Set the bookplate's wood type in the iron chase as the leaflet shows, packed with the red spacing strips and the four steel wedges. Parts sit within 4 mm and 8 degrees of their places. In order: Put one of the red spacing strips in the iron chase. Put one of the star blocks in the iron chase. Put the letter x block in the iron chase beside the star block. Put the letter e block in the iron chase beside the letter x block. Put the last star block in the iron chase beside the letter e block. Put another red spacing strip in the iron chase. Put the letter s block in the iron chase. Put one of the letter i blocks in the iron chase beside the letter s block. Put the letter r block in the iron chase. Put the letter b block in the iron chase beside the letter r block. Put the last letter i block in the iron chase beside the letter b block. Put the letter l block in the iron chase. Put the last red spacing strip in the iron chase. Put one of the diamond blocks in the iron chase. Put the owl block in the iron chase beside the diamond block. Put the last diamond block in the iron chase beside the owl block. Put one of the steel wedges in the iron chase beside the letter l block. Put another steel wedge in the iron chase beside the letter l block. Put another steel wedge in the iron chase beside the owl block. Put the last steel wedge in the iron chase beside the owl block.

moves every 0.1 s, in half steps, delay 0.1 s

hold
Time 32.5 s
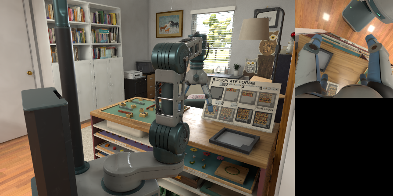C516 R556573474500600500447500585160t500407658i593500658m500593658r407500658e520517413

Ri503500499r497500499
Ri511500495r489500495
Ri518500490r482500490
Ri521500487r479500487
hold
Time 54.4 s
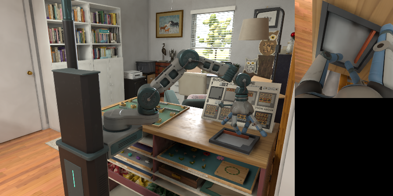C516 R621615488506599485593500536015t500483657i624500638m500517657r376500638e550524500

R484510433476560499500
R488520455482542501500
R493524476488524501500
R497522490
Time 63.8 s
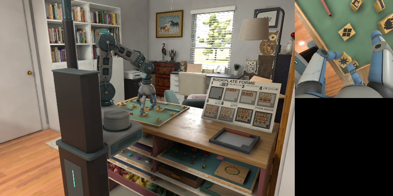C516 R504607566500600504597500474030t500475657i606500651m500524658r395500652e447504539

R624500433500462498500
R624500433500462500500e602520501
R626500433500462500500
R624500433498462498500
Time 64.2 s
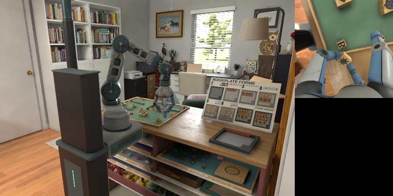C516 R531607552499600504600501502030t500475657i605500652m500524658r395500652e468507542

R626500435498462498500
R626502435500462498500
R626500435500462498500
R624500435500462498500
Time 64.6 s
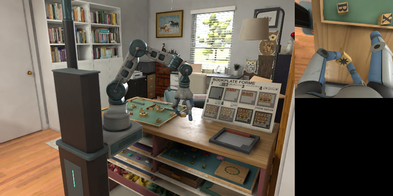C516 R557607538498600503595501530030t500475657i605500652m500524658r395500652e493513539

R624502435500462498500
R624506435500462498500e610552464
R624516435500462498500e610560460
R617526438500464496500
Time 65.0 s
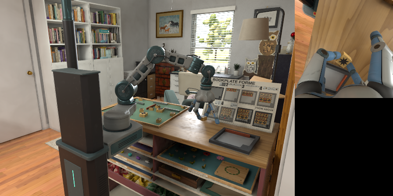C516 R584607524497600503583501555030t500475657i605500652m500524658r395500652e517522533

R601532447500470496500
R580534458500476498500
R556528473500484498500
R533520486500490498500
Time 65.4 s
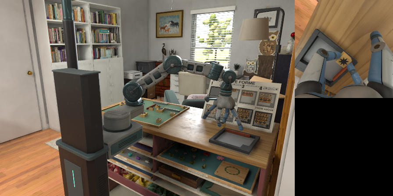C516 R606614512497600502568501573030t500475657i605500652m500524658r395500652e538534524

R514510497
R504502500
R500500500500500498500
R500500500500500498500
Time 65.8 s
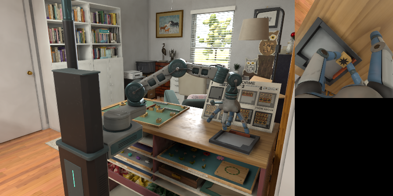C516 R610616510497600502565500576030t500475657i605500652m500524658r395500652e542537522

hold
R500502502
R500514500500502500500t500503499i501500500m500493497r499500500
R500528500500504500500i502500499r498500499
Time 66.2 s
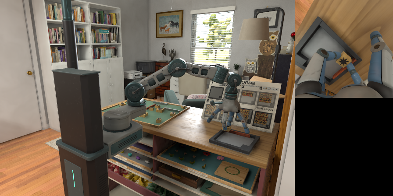C516 R610617510498600502565500576030t500475657i605500652m500524658r395500652e542537522

R500532502i502500499m500494497r498500499
R498528502i503500498r497500498
R498516504t500503499m500495498
R496508504i503500498r497500498
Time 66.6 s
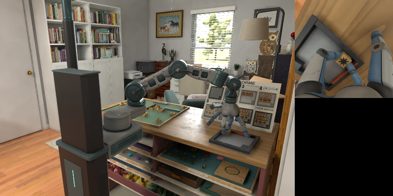C516 R610623510498600502566500575030t500475657i607500651m500524657r393500651e543539522

hold
R498502500i502500499r498500499
hold
Rt500502499i501500499
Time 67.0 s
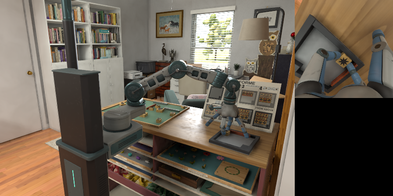C516 R610624511498600502566500575030t500475657i610500649m500524657r390500649e543539522

hold
hold
Rt500501500m500497499
Rt500501500m500501500
Rt500498500m500502500
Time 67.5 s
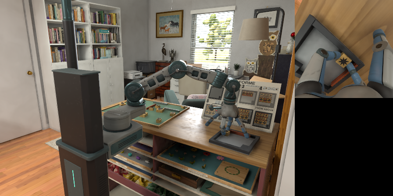C516 R610624511498600502566500575031t500474657i611500648m500524657r389500649e543539522

Rt500496500m500504500
hold
Rt500498500i504500498m500503500r496500497
Ri508500495m500502500r492500494
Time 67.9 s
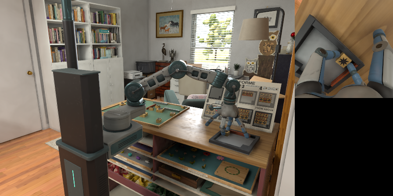C516 R610624511498600502566500575038t500470657i611500648m500528657r389500649e543539522

Ri510500493m500502500r490500492
R500498498507500490500i508500493r491500493
R500492492521498473500i506500495r494500495
R500486494532498466500
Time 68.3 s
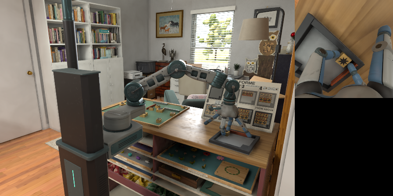C516 R610624511503600506566494575040t500470657i621500641m500530657r379500640e541539522

R502488502532498470500i502500498r498500498
R507494512525500479500r499500499
R511496515515500489500
R511498513506500494500e502510496
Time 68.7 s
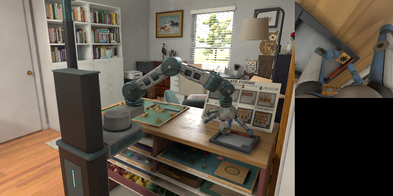C516 R611622512521595524562468572041t500470657i623500639m500530657r376500638e534534514

R513500515
R511500515
R508498508
R504500504
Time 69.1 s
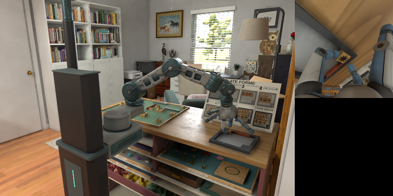C516 R614621515522594526561466571041t500470657i623500639m500530657r376500638e535536514

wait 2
R500500500
hold
R498500498
R496498496t500501500
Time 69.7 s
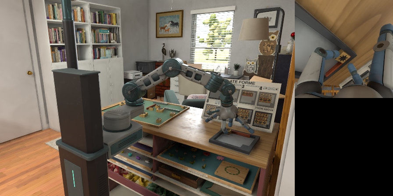C516 R614621515522594526561466571042t500470657i623500639m500530657r376500638e535536514

R494486494
R496470496
R494456504500500502500
R489444513496498504500
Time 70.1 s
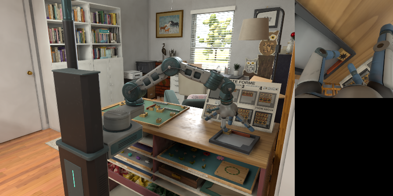C516 R613617514523594526561466571041t500470657i624500639m500530657r376500638e534534514

R474448531492496508500t500498500m500502500
R457466550485494513500
R440486571481492515500t500498500
R423496592479488517500
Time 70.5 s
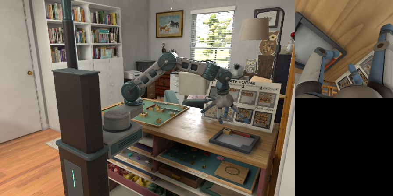C516 R606608522516597519561475576044t500469657i624500639m500532658r376500638e530528520

R408498603477486517500
R404498609477486517500e431486590
R402500611481486513500
R402500611485486509500
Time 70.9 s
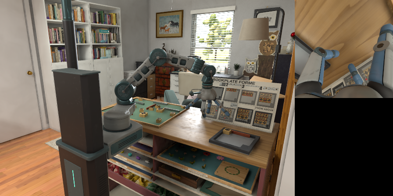C516 R587608543504600505555493583045t500468657i624500639m500532658r376500638e517524537

R402502609492486506500
R402502609496486504500
R402506605498486502500
R406514603498486502500
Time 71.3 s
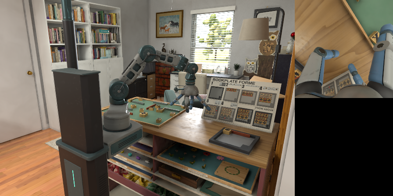C516 R566608566501600500546499589045t500468657i624500639m500532658r376500638e501520550

R415520594500488502500e442500531
R430522578500490500500
R447520557500492500500
R466516538
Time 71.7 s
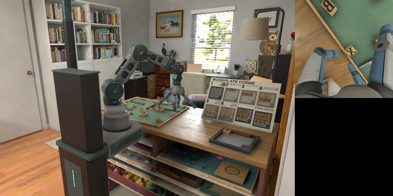C516 R549612584501600500538500592045t500468657i624500639m500532658r376500638e489519557

R483510521502498502500
hold
hold
hold
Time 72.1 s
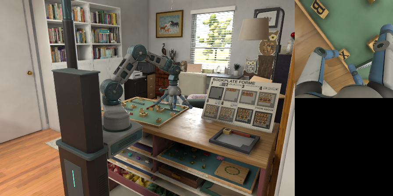C516 R545614588500600500537500593045t500468657i624500639m500532658r376500638e486519559

hold
R500518500500502500500
R500536500
R498540500500502500500
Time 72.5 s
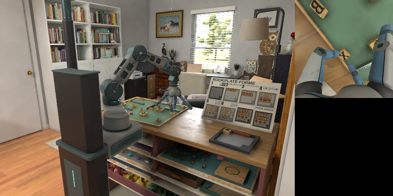C516 R546617588500600500538500593045t500468657i624500639m500532658r376500638e487519559

R500532500
R500522498
R500514500t500505500m500495500
hold
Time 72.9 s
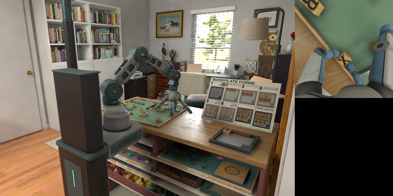C516 R546623588500600500538500592045t500468657i624500639m500532658r376500638e489521560

R500502500t500505500m500495500
Rt500505500m500495500
Rt500505500m500495500
Rt500505500m500495500
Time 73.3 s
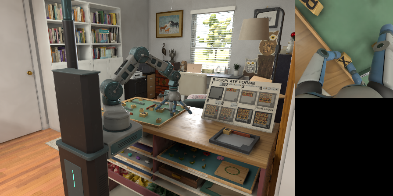C516 R545623588500600500538500592032t500475658i624500639m500526658r376500638e489522560

Rt500502499m500496498r501500501
Rt500504497i497500503m500492496r505500505
Ri494500505r507500506
Rt500506498i493500506m500491497r507500506
Ri493500505r506500505
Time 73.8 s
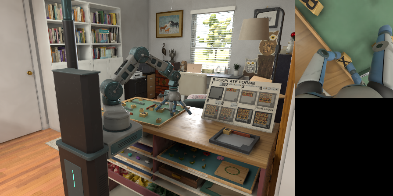C516 R545623588500600500538500592030t500476657i620500642m500525657r381500643e489522560

Ri493500505r506500504
Ri493500505r503500502
R500496500i493500505r503500502
R500478500i493500504r505500503
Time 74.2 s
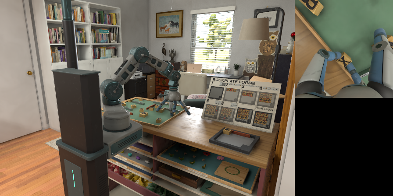C516 R545623588500600500538500592030t500476657i612500648m500525658r387500647e489522560

R500456498500502500500
R504436492500508500500i497500502r505500503
R513430487500516500500i498500501r505500503
R523446473500532500500
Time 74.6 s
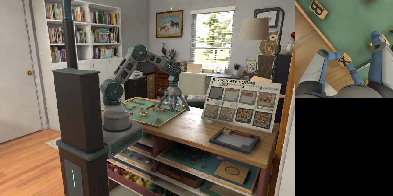C516 R546613587501600500542499591030t500476657i606500652m500525658r392500650e487519558

R534472460500548502500
R547490444500566502500
R558498433500578500500e535510480
R562500427500584500500e541516478
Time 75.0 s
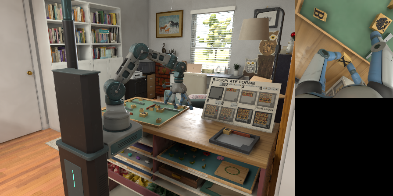C516 R554607577500600500574500567030t500476657i604500652m500525658r395500652e489517555

R562500425500586500500
R564500425500588500500
R564500425500588500500
R562500425500588500500
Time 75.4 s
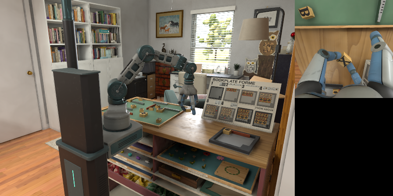C516 R568607562500600500600500509030t500476657i604500652m500525658r395500652e499520550

R562500425500588498500
R562500425500588498500
R562500425500588500500
R564500425500588500500e558526467
